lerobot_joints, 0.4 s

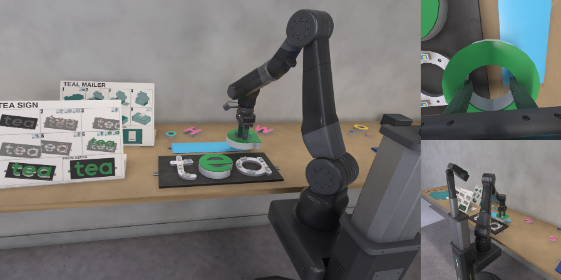R joints -28 31 95 0 54 -61, 482 153 88, 0 0 -100, 100 -1 0, 59. Torso joints 439. Base. Camera -529 520 586, 88 -19 -44, -18 -98 6
{"j1.pos": -28.3, "j2.pos": 31.2, "j3.pos": 94.7, "j4.pos": -0.1, "j5.pos": 54.1, "j6.pos": -61.4, "grip.pos": 54, "t1.pos": 439.4, "forward.pos": 0.0, "left.pos": 0.0, "turn_left.pos": 0.0}

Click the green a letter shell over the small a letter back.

{"j1.pos": -33.0, "j2.pos": 24.4, "j3.pos": 106.8, "j4.pos": -0.2, "j5.pos": 48.8, "j6.pos": -57.0, "grip.pos": 77, "t1.pos": 439.5, "forward.pos": -0.2, "left.pos": 0.1, "turn_left.pos": 0.0}
